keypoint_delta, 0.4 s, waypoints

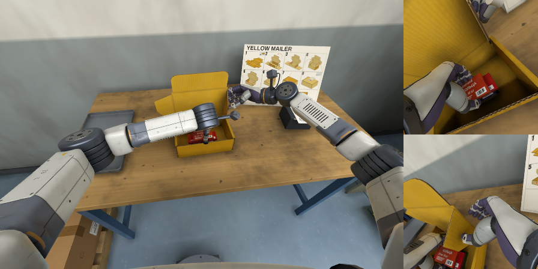R 108 419 552, -85 51 -15, -17 0 99, 50, tips 14 16 125, 21 81 126, 4 82 125, -12 81 122, -27 82 109. L 8 523 464, 0 100 0, 17 0 -98, 49, tips 15 -15 124, 21 -79 125, 4 -79 125, -13 -79 121, -27 -75 109. Base. Head -2 49. Camera 580, 0 75 66, 100 0 0

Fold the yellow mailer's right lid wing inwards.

R484501497492499544507499458t503532493i499480497m500488498r500494499l500495500 L499507501498500512503500483t502467492i500517497m500511498r500504500l500499500 B500500500
